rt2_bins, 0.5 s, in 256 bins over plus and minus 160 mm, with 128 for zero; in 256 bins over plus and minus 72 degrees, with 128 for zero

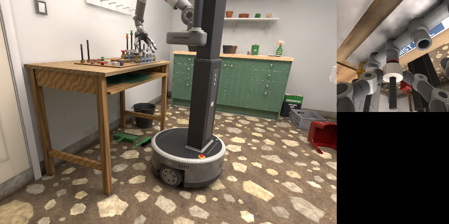R 504 -49 953, -43 26 -86, -57 -82 4, 31, tips 0 -28 175, 30 94 176, 0 26 178, -30 95 176. Base. Camera -606 1357 999, 48 -81 -32, -85 -52 5

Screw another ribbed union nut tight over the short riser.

0 128 128 112 128 128 128 229 128 128 128 128 128 128 128 128 128 128 128 128 128 128 128
